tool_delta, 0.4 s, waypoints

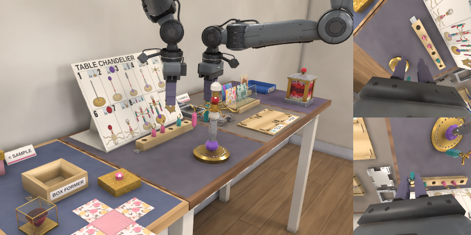R 126 336 1147, -1 100 0, -52 0 -85, 17. L -10 311 1018, 0 100 0, -8 0 100, 31. Base. Camera 483, 1 34 94, 100 -3 0

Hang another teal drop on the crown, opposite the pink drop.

R653549478500501475492 L546537556500500449500 B500500500
